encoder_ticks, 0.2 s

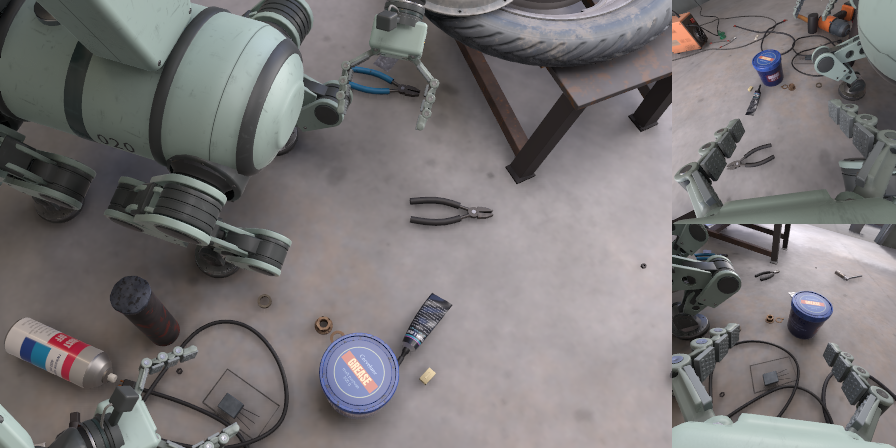R joints -30 35 13 68 122 -67 59, 307 -390 181, 54 70 -46, 78 -62 -2, 116. L joints -9 12 0 95 70 -82 91, 402 81 251, 7 -84 -54, -100 -9 1, 116. Torso joints 12. Camera 534 -492 1106, -15 40 -91, 94 33 -1
1710,2450,2191,2816,3432,1286,2721,116,1949,2188,2044,3124,2840,1111,3078,116,12

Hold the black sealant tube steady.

1704,2454,2183,2851,3413,1316,2745,76,1949,2188,2044,3124,2840,1111,3078,116,12
